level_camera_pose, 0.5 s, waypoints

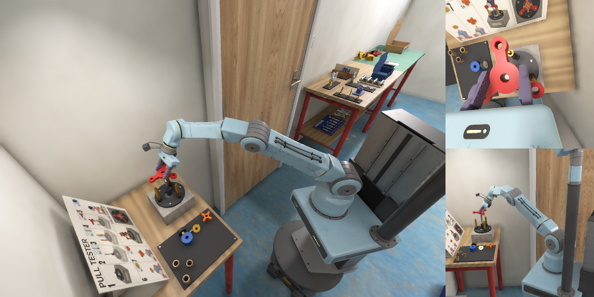R -292 632 595, -48 77 -43, -67 0 74, 51. Base. Camera 870, -1 66 75, 100 2 0
R427658399452577457433500574051 B500500500

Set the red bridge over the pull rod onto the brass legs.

R427664399452577457433500574042
